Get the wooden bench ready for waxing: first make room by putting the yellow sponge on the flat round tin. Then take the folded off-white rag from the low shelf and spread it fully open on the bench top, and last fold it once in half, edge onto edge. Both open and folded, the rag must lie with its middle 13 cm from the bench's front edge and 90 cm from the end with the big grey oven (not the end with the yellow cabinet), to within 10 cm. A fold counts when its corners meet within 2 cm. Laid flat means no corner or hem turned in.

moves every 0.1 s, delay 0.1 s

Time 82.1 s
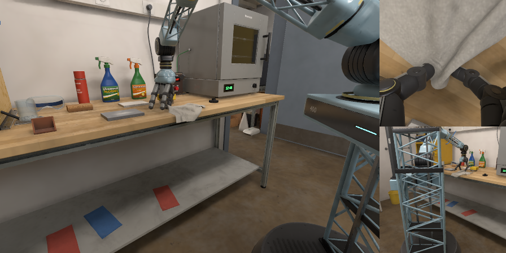C517 R467538491500600500469500405034t500471676i530617663m500528678r470616665e520419400

Rt500497500r500505496
Ri500502498r500505496
Rr500505496
hold
hold
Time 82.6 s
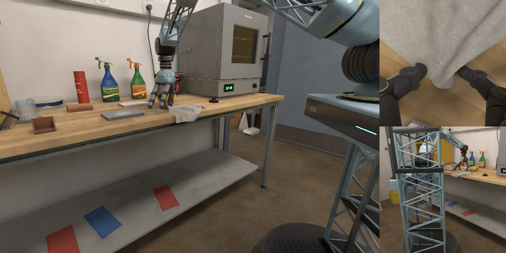C517 R467538491500600500469500405050t500462676i530624657m500535678r470623659e520419400

R500492500t500496500m500504500
R500483500t500493500m500508500r500501499
R503473500500501500500t500489500m500511500
R507469500499503499500t500488500m500512500e508488495
R514466502497511496500t500487500m500512500e505493497
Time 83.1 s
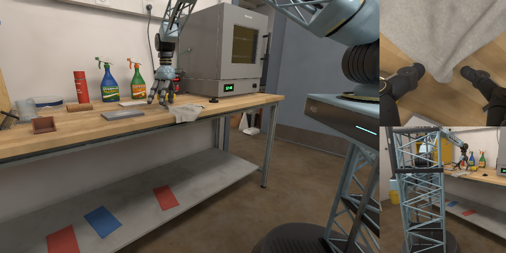C517 R468530491500600500468500405065t500455676i530624657m500543678r470625657e523415399

R521467503495519492500t500487500m500512500e502499502
R527465504493525490500t500487500m500512500e502500507
R531463504492527489500t500487500m500512500e503500511
R530465504493525490500t500487500m500512500e503499512
R525472503494521492500t500487500m500512500e503500512
